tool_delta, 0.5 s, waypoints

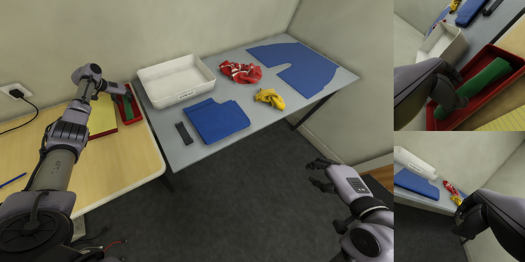R 384 489 133, -1 91 40, -1 -40 91, 22, tips 15 28 124, 22 66 126, 5 65 125, -12 66 121, -32 66 110. L -416 628 584, -10 99 10, -92 -5 -38, 37, tips 15 -21 124, 23 -73 125, 5 -73 126, -13 -73 122, -34 -73 109. Base. Camera 676, 0 85 52, 100 0 0

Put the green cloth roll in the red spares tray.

R500500500500500500501t500500500i500500500m500500500r500500500l500499500 L523490416507507502501t500500500i500499500m500500500r500500500l500500500 B500500500
